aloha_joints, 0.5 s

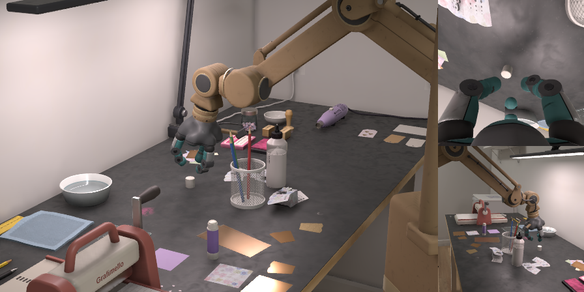R joints -40 61 127 0 75 -100, 600 474 837, 20 17 -97, -76 65 -4, 37, tips 0 -29 120, 25 15 119, -25 15 119. Torso joints 77. Camera -1038 844 1462, 91 -24 -33, -26 -97 -1
[-0.693, 1.057, 2.224, 0.003, 1.306, -1.751, 0.28, 0.000, -0.029, 0.120, 0.025, 0.015, 0.119, -0.025, 0.015, 0.119, 0.077]

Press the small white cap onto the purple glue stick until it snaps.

[-0.688, 1.105, 2.162, 0.003, 1.376, -1.756, 0.25, 0.000, -0.026, 0.119, 0.023, 0.014, 0.118, -0.023, 0.014, 0.118, 0.077]
